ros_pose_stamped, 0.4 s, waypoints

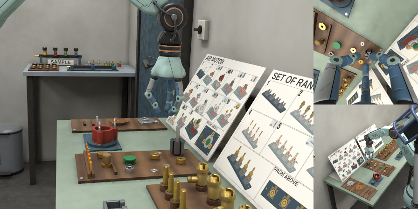R 526 -85 128, -1 0 -100, 100 -1 -1, 25, tips 0 -23 146, 17 10 146, -17 10 146. Base. Camera 225 -1052 364, 27 94 -22, 96 -26 4
pose: {position: {x: 0.5256, y: -0.0850, z: 0.1278}, orientation: {x: -0.709, y: -0.705, z: 0.004, w: 0.006}}
gripper: {position: 0.0255}
thumb: {thumb_x: 0.0000, thumb_y: -0.0226, thumb_z: 0.1464}
index: {index_x: 0.0172, index_y: 0.0098, index_z: 0.1458}
middle: {middle_x: -0.0171, middle_y: 0.0099, middle_z: 0.1460}
base: {forward: 0.0000, left: 0.0000, turn_left: 0.000}

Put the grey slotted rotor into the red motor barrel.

pose: {position: {x: 0.5583, y: -0.1078, z: 0.1141}, orientation: {x: -0.711, y: -0.703, z: 0.002, w: -0.001}}
gripper: {position: 0.0260}
thumb: {thumb_x: 0.0000, thumb_y: -0.0208, thumb_z: 0.1465}
index: {index_x: 0.0187, index_y: 0.0106, index_z: 0.1463}
middle: {middle_x: -0.0177, middle_y: 0.0109, middle_z: 0.1465}
base: {forward: -0.0001, left: 0.0001, turn_left: 0.000}
